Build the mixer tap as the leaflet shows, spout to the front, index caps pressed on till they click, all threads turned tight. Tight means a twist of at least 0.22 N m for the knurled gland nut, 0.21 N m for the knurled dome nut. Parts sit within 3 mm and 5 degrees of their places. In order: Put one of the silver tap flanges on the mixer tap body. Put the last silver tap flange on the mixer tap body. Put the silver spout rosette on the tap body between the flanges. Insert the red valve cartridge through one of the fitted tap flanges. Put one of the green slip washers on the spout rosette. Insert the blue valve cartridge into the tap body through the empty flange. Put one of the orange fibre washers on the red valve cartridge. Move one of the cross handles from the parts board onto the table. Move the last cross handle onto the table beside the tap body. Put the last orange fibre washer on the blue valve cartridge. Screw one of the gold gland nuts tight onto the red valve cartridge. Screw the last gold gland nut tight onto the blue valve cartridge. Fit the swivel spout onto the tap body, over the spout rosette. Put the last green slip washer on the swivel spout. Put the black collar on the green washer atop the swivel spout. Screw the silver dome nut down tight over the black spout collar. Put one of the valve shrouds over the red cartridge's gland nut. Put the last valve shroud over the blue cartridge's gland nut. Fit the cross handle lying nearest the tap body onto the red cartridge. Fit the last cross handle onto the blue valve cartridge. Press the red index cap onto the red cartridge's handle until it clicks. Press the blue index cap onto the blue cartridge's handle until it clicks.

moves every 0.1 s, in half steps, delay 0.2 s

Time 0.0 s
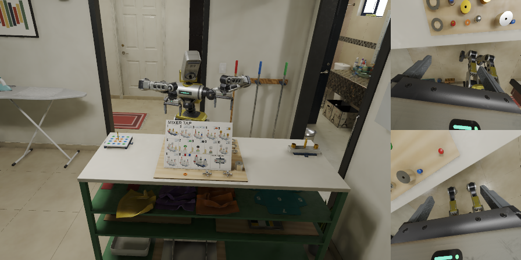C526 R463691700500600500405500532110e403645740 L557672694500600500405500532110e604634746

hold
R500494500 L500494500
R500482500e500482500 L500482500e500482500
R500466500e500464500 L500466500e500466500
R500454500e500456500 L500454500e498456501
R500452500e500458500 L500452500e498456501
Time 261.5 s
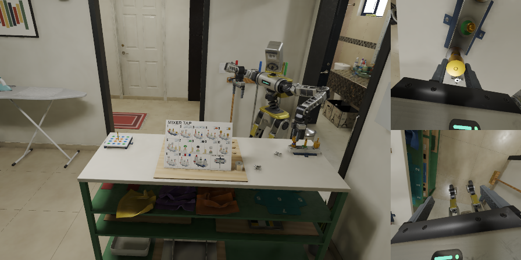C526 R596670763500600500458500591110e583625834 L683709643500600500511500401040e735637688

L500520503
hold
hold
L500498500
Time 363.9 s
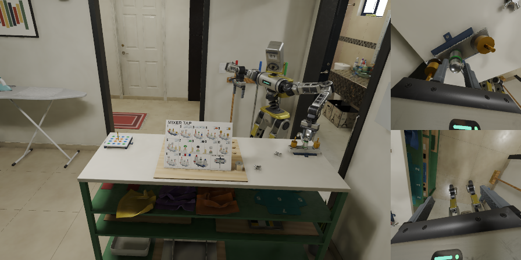C526 R597670763500600500458500591110e584626834 L703706642500600500409500542038e744627696

L500500500500386500500
L499500498500386500500
L502500499498384501500
L500500500498384501500
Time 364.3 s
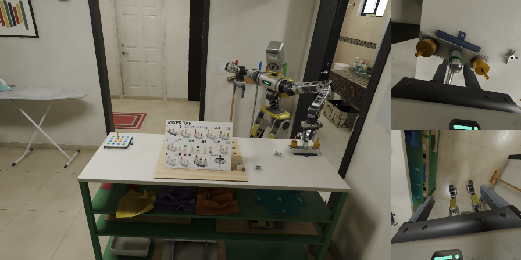C526 R597670763500600500458500591110e584626834 L703706642500600500405500468038e742624696

L500498500500386500500
L500500500500386500500
L500500500500396500500
L500500500500418500500
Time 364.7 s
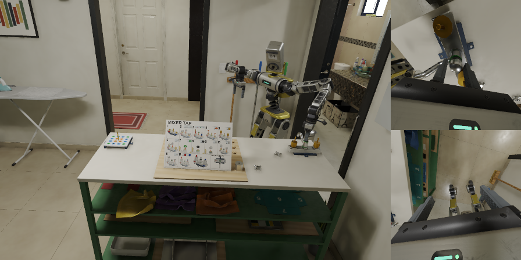C526 R597670763500600500458500591110e584626834 L703706642500600500473500404038e741621696

L500500500500446500500
L500500500500476500500
hold
hold
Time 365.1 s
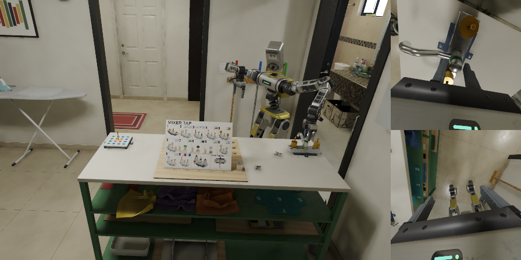C526 R597670763500600500458500591110e584626834 L703706642501600500516500401038e739620696

L500500500500500500478
hold
hold
hold
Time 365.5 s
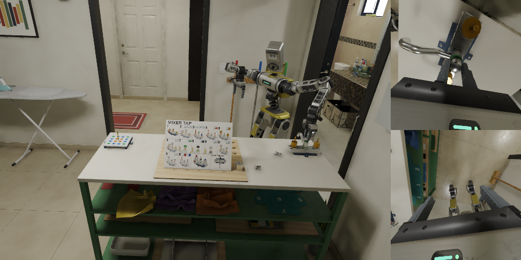C526 R597670763500600500458500591110e584626834 L703706642501600500516500401027e739620696

L500500500500504500500
L500500500500526500500
L500500500500554500500
L500500500500584500500
L500500500500604500500
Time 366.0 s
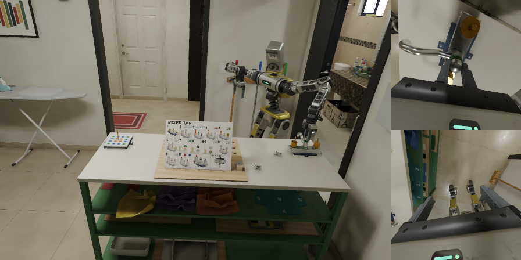C526 R597670763500600500458500591110e584626834 L703706642501600500502500400027e740621696

L500500500500612500500
L500500500500614500500
L500500500500616500500
L500500500500616500500
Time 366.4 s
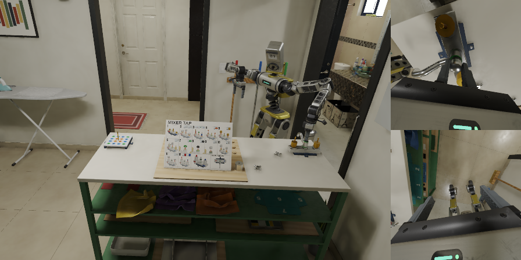C526 R597670763500600500458500591110e584626834 L703706642500600500425500434027e742624696

L500500500500616500500
L499500498500614500500
L499500498500614500500
L499500498500616500500
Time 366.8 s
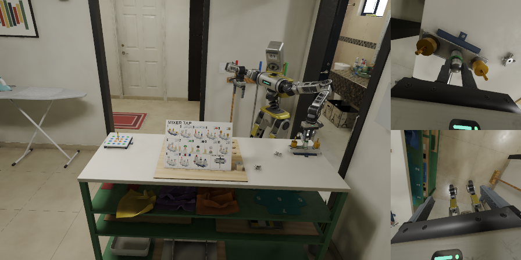C526 R597670763500600500458500591110e584626834 L703706642500600500400500505027e744626696

L499500498500616500500
L499500498500614500500
L499500498500614500500
L499500498500616500500
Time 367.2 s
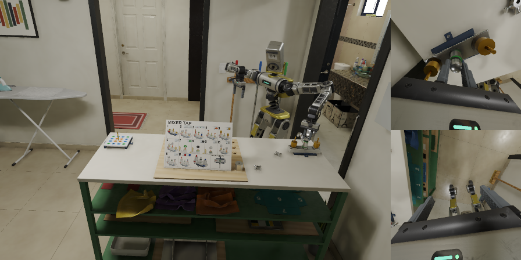C526 R597670763500600500458500591110e584626834 L703706642500600500439500579027e745629696

L499500498500616500500
L498500501500616500500
L498500501500614500500
L498500501500614500500
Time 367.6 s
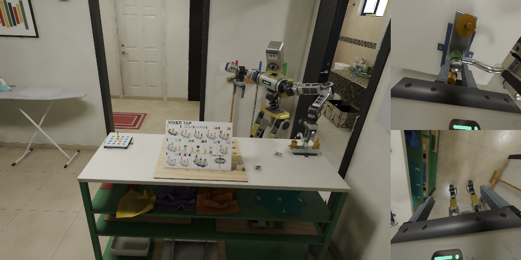C526 R597670763500600500458500591110e584626834 L703706642500600500531500595027e746630696

L498500501500616500500
L498500501500616500500
L498500501500616500500
L498500501500612500500
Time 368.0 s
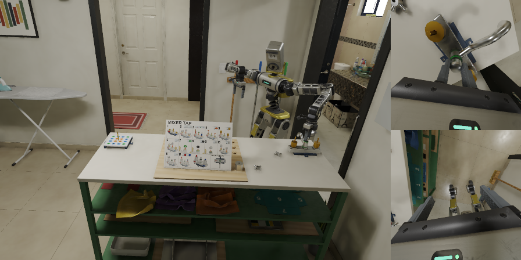C526 R597670763500600500458500591110e584626834 L703706642500600501592500538027e746632696

L500500500500594500500
L500500500500570500500
L500500500500538500500
hold
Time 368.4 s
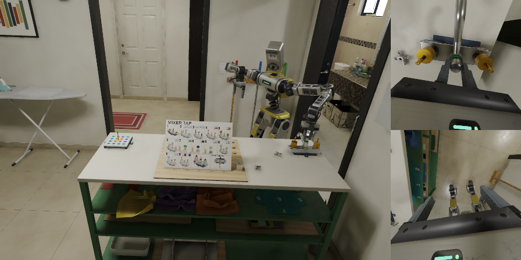C526 R597670763500600500458500591110e584626834 L703706642500600501597500475027e746633696

hold
L500500500500500500511
hold
hold
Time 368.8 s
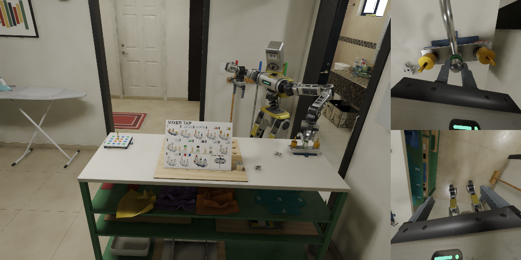C526 R597670763500600500458500591110e584626834 L703706642500600501594500465038e747633696

hold
L500500500500496500500
L500500500500474500500
L500500500500446500500
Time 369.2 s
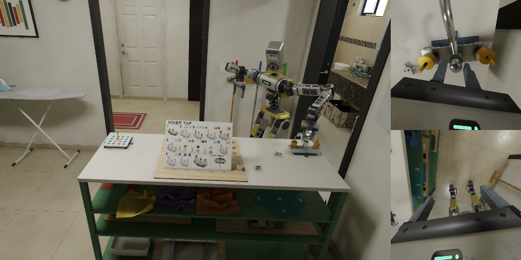C526 R597670763500600500458500591110e584626834 L703707642500600501595500468038e746633696

L500500500500416500500
L501500502500396500500e501498502
L500500500500388500500
L500500500500386500500
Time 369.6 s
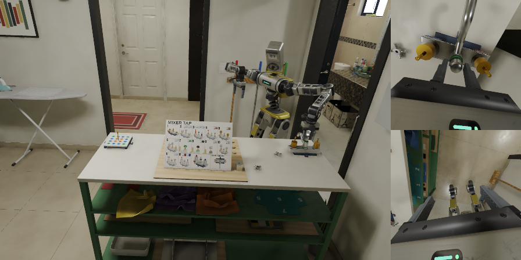C526 R597670763500600500458500591110e584626834 L703706642500600501594500533038e746632696

L500500500500384500500
L500500500500384500500
L500500500500386500500
L500500500500386500500
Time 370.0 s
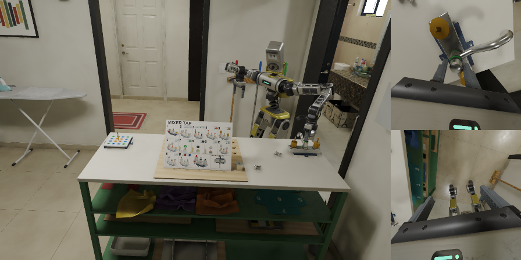C526 R597670763500600500458500591110e585626834 L703706642500600500536500593038e746631696

L498500501500384500500
L500500500500384500500
L500500500500386500500
L500500500500386500500
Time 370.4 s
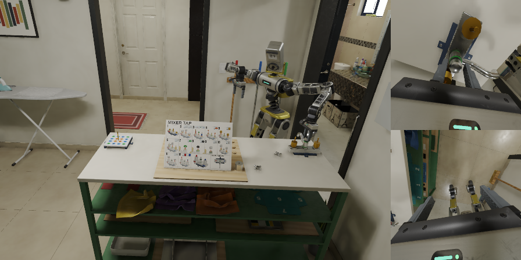C526 R597670763500600500458500591110e585626834 L703707642500600500452500588038e745629696

L500500500500384500500
L500500500500384500500
L500500500500386500500e497496500
L500500500500386500500
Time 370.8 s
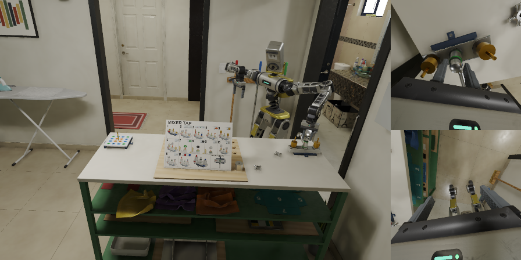C526 R597670763500600500458500591110e585626834 L703707642500600499405500531038e744626696

L500500500500384500500
L500500500498384501500
L500500500498386501500
L500500500501386502500
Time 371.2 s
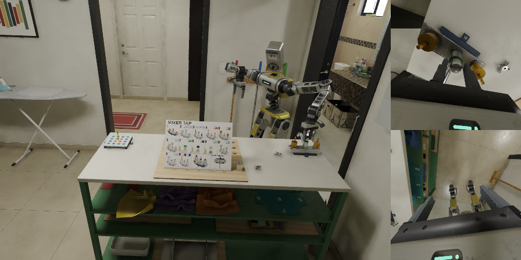C526 R597670763500600500458500591110e585626834 L703707642500600499421500439038e743625696

L500500500501384502500
L500498500500388500500
L500500500500406500500
L500500500500430500500
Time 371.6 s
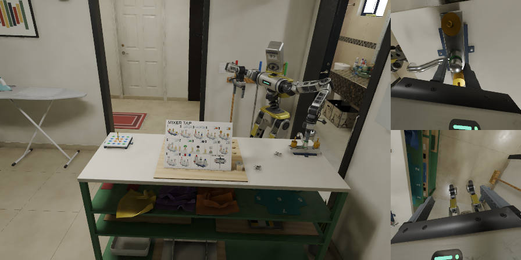C526 R597670763500600500458500591110e585626834 L703706642500600500483500401038e741622696

L500500500500462500500
hold
L500500500
hold
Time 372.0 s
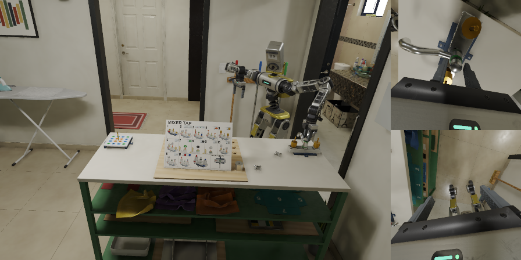C526 R597670763500600500458500591110e585626834 L703706642500600500516500401038e740620696

L500500500500500500478
hold
hold
hold
L500500500500504500500
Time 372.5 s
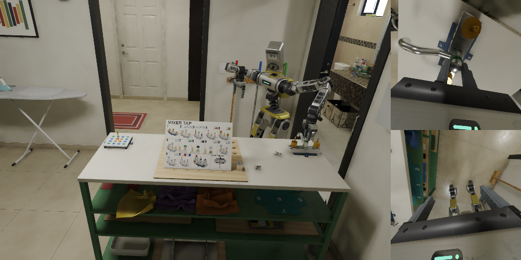C526 R597670763500600500458500591110e585626834 L703706642500600500516500401027e740620696

L500500500500526500500
L500500500500554500500
L500500500500584500500
L500500500500604500500
L500500500500612500500
